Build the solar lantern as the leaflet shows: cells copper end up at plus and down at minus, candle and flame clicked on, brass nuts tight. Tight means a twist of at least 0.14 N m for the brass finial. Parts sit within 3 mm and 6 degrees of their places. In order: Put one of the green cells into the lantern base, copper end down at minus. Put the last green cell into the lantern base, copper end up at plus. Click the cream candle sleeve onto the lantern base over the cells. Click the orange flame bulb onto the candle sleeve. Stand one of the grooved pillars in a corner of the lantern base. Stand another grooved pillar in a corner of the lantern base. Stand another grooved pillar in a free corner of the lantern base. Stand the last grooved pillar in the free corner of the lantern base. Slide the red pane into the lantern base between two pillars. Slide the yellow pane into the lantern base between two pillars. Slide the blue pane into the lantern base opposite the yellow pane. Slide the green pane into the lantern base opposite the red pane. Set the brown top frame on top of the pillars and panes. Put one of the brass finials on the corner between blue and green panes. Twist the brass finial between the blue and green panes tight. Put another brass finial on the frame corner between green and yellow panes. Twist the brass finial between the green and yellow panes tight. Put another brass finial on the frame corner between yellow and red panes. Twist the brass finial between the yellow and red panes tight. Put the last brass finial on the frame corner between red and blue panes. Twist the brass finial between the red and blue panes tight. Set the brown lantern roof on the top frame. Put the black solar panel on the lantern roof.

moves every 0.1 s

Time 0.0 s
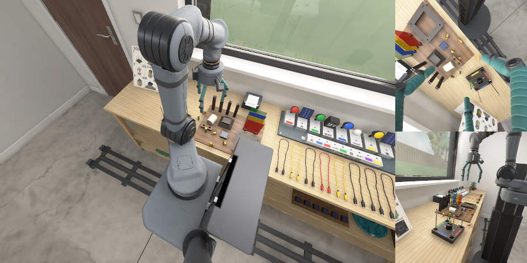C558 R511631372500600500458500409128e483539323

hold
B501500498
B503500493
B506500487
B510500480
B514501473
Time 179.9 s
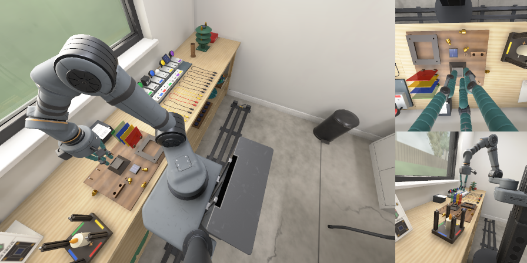C558 R397653308500600499533499406021e445545313

R505506558501474500500
R504507558501473500500
R504508558501473500500
R504510557501474500500e500512527
R504513555501474500500
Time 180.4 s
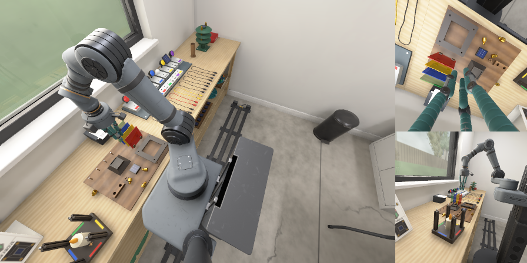C558 R400658340500600499574499433021e446548327

R504516550501476500500
R502518541501479501500
R501516526501484501500
R500512512501490500500
R500507504
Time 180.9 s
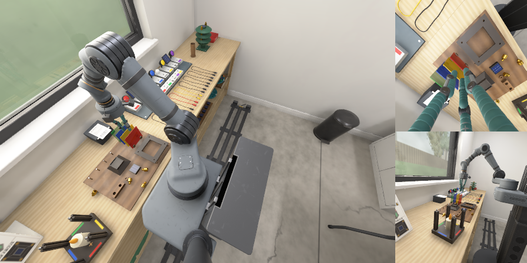C558 R401666355500600499590499457021e443554338

R499503501501499500500
hold
hold
hold
R500505499
R500511499
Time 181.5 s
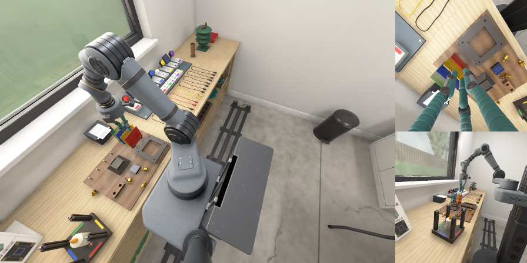C558 R400667356500600500591500458021e442555338

R500518499501500501500
R499524499
R500525499
R500523500
R500517500
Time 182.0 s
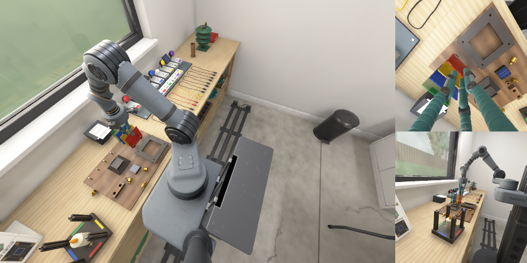C558 R400678355499600501591501458021e437561340

R500511500
R500505500
hold
hold
R500500500500500500479
hold
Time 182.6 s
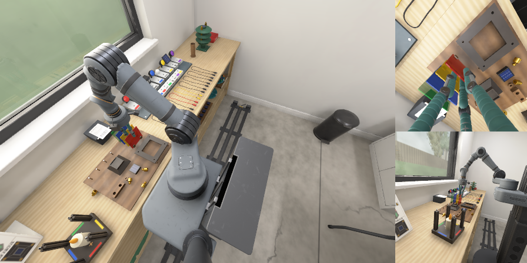C558 R400682355499600501591501458021e436562341

hold
hold
hold
hold
hold
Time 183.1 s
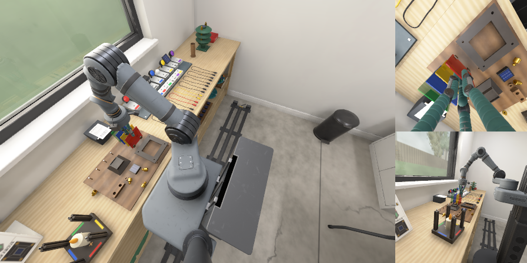C558 R400682355499600501591501458008e436562341

hold
hold
hold
hold
R500492500
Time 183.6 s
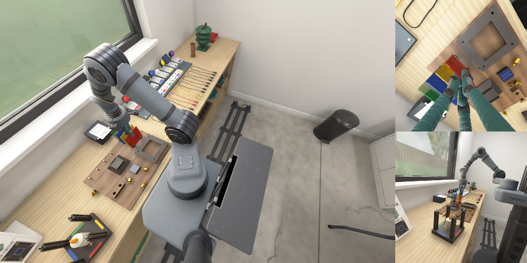C558 R400682355499600501591501458008e436562341

R500482500
R500468500
R500456498500503501500
R499450490500516500500
R498451479500529499500
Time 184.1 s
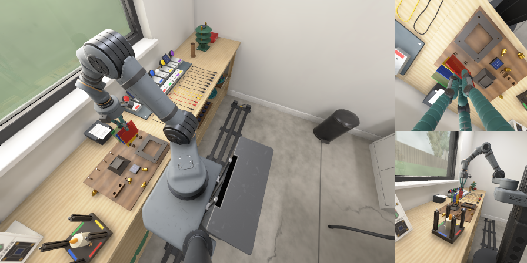C558 R400660352498600501583502444007e444552336

R495457464500537499500
R494464452499539500500
R494471446499540500500
R494476443499540500500
R493481441499539500500
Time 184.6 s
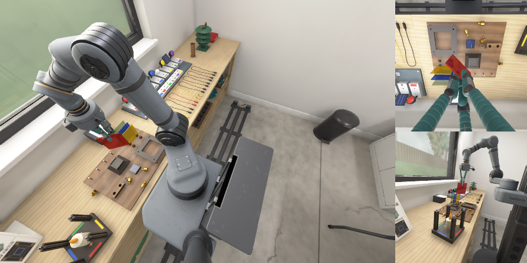C558 R397643325499600502523502403007e450543321

R493484440498539500500
R493486440498539500500e496499481
R493487440499539500500
R494489440499539500500
R492491439499539501500
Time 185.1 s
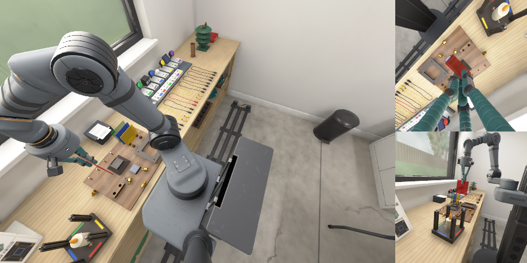C558 R393636292499600501452501412007e447542309

R492493438499540500500
R493494439499540500500
R493495439499539501500
R493497439499539501500
R493499439499539501500
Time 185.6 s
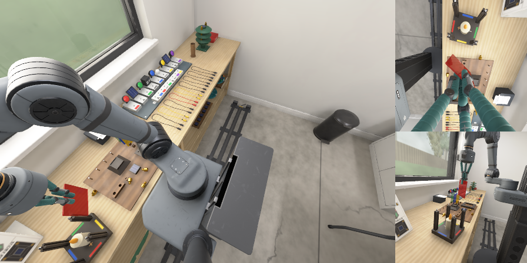C558 R390633259500600501405500468007e438543292

R492500439499539501500
R492502439499540500500
R493505440499539500500
R493509445499537501500
R494512453499533502500e486516467
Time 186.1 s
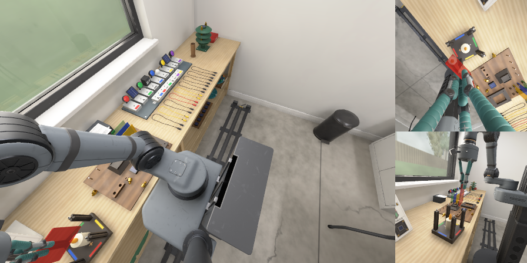C558 R386636227501600501407500538007e426549270

R496513470499523501500
R498511486499514501500
R499507496499507501500
R500503499499503500500
hold
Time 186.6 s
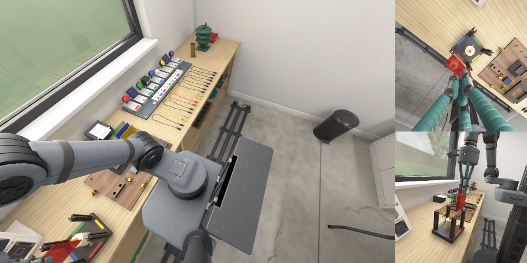C558 R385641220500600500417500555007e423554264

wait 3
R500500500
hold
hold
R500507500
R500514500
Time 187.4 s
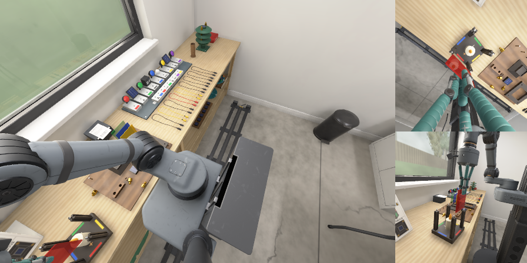C558 R385643220500600500417500555007e423554263

R500516500500500501500
R499514500
R500512500
R500509500
R500505500
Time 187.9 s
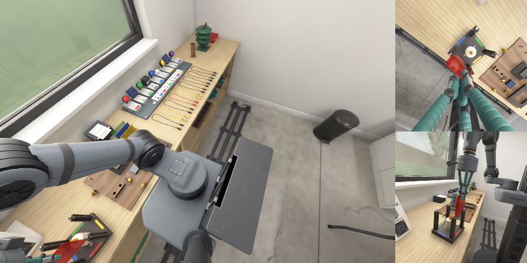C558 R385649220499600500417499555007e422556263

hold
hold
R500505500
R500512500
R500520500
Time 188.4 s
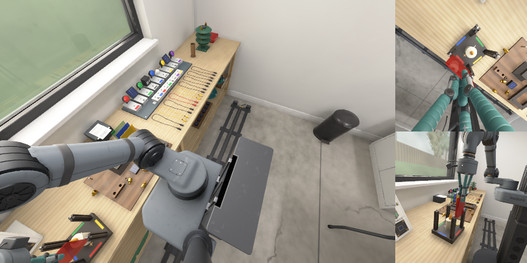C558 R385652220499600500417499555007e422558262

R500525500
R500527500
R500527500
R500528501
R500528500
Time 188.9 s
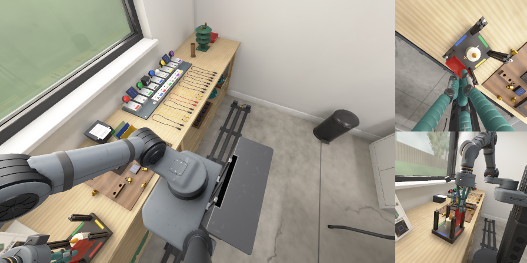C558 R385669220499600500417499555007e419564259

R500526500
R500524500
R500518500
R500511500
R500505500
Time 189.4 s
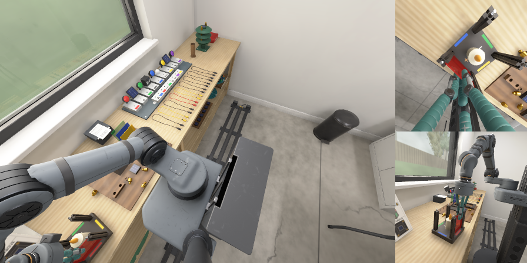C558 R385678220499600500417499555007e416569257

hold
hold
R500502501500500499513
hold
R500502500500500500500
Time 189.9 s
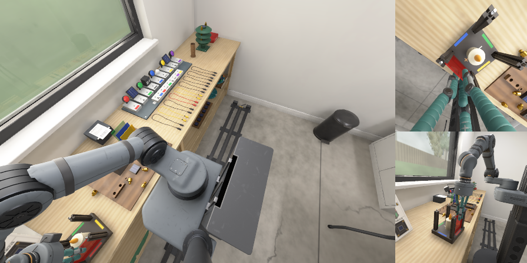C558 R385679220500600500417500555015e416570257

hold
hold
hold
hold
hold
R500493500
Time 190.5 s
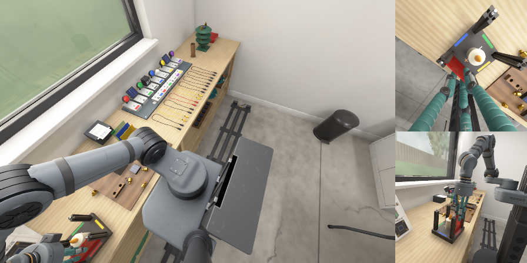C558 R385678220499600500417500555021e416570257

R500485500
R500476501500499500500
R501470504500496500500
R501471515500486500500
R501477530501476500500
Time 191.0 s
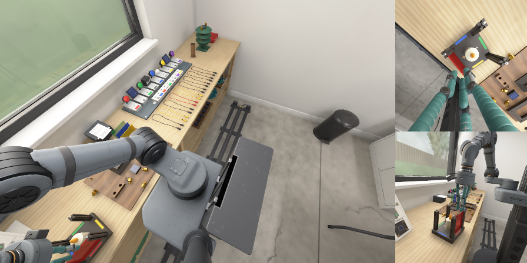C558 R385665225499600499409499542021e420562262

R502482545501468499500
R504486554501463499500
R504489559500461499500
R504491560501460500500
R504493560501460500500
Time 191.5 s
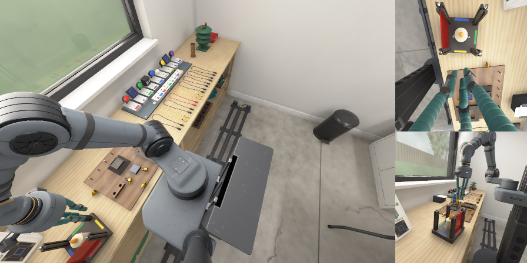C558 R387658255499600499404499473021e427552282

R504495559501460499500
R503496560501460499500
R503497561501460500500
R504498561501460500500
R504499560501460499500
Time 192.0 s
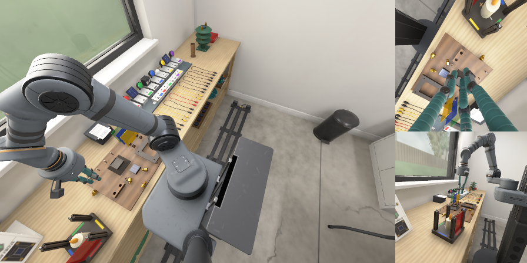C558 R389656285499600499442499419021e434548302

R504500560501460499500
R503500560501460500500
R503501560501459500500
R504502560501459500500
R504504560501460500500e506508529
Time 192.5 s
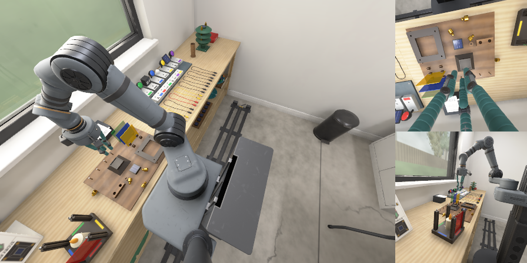C558 R391657321500600499521499402021e439548318

R503505561501460500500
R504506560501460500500
R503509558501460500500
R503513553501462500500
R503515546501467500500
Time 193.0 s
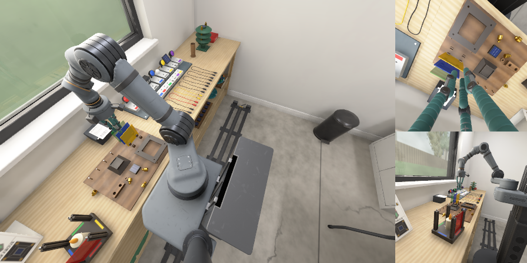C558 R392661350500600499577499436021e439554334

R502514530501476500500
R500512515501485501500
R499507504501493501500
R500502500501497500500
R500500500
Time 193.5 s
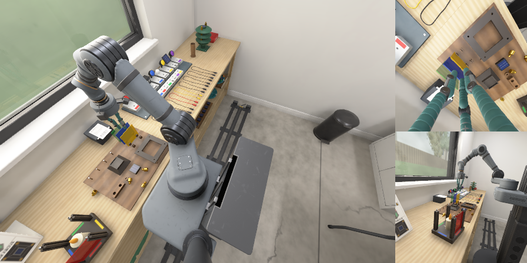C558 R393666359500600500591500458021e437557340

hold
hold
R500505499
R500511499
R500519499
R500525499501499500500
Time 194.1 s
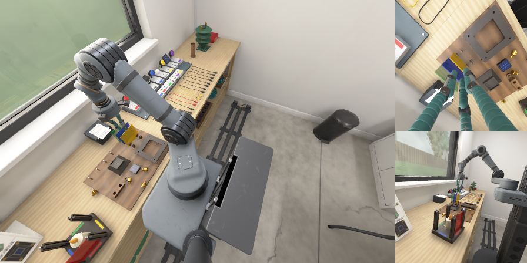C558 R393670359500600500591500458021e435559340

R499526500
R499523500
R500517500
R501511500
R500505500
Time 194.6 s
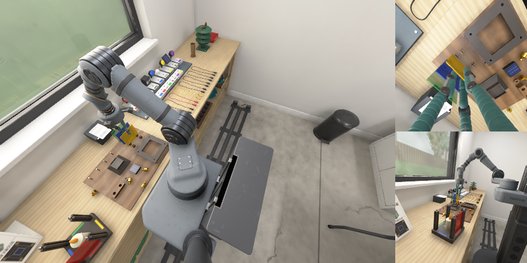C558 R393681359500600501591500459021e430565342

R500502500
hold
R500500500500500500480
hold
hold
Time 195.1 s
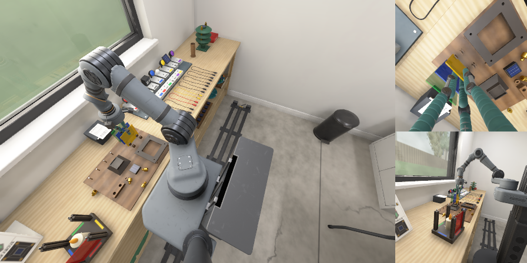C558 R393682359500600501591501459017e430565342

hold
hold
hold
hold
hold
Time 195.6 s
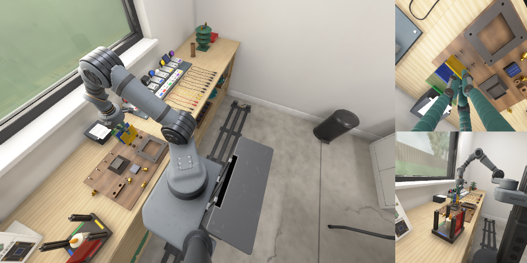C558 R393682358500600501591500459008e430565342

hold
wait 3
R500499501
hold
hold
hold
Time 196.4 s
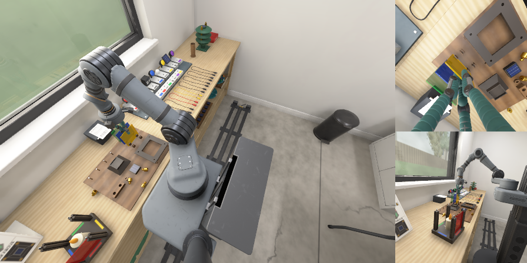C558 R393682359500600501591500459008e430565342

R499494500
R499485500
R499471499500504501500
R499458495500510501500
R499452484500515500500
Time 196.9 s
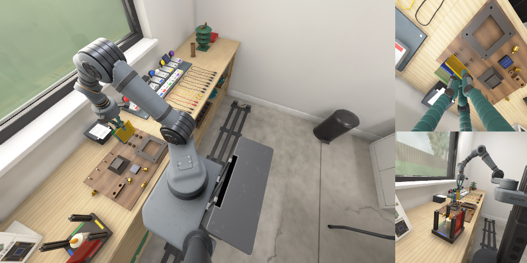C558 R392667357499600501587501450007e435559339

R498452472500519499500
R496457461500521499500
R495463454500522500500
R495469449499522500500
R494474447499522499500
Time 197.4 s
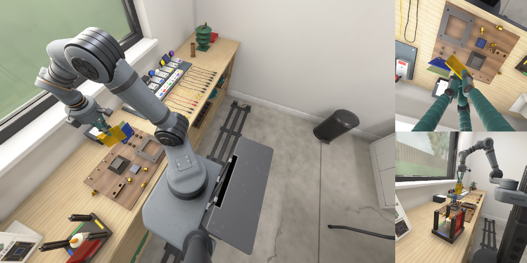C558 R390646334499600501560502420007e443547325

R494478445499522499500e502494477
R493481444499521500500
R494484443499521500500
R494486442499522500500
R493489442499522500500
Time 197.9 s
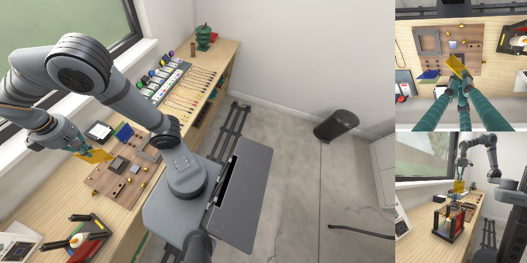C558 R387637303500600501523501403007e443544312

R494491442499521500500
R494492442499521500500
R493493442499522500500
R493496442500522500500
R493499441500521501500
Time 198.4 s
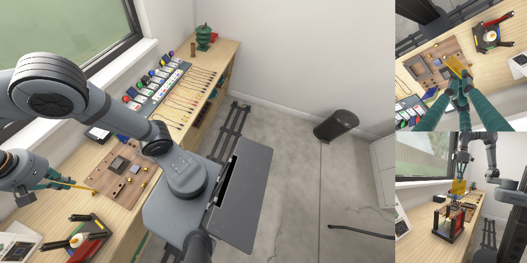C558 R383633271500600501483501402007e435544297

R494502441499521501500
R494504443499521501500
R494508448499520501500
R495512456499518500500
R497513472499513500500e490511484
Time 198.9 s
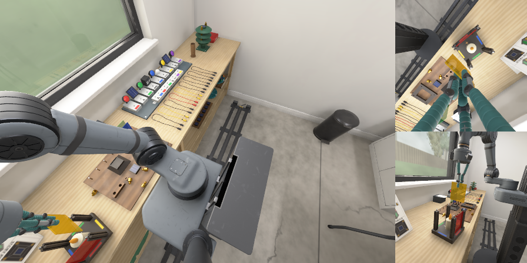C558 R381638244501600501449501414007e426548279

R498511488499507501500
R500507498499503501500
R500503500499502500500
hold
hold
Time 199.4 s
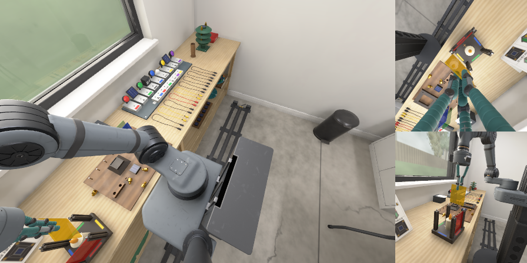C558 R380640242500600500444500417007e425551277

hold
hold
hold
hold
R500507500
R500514500
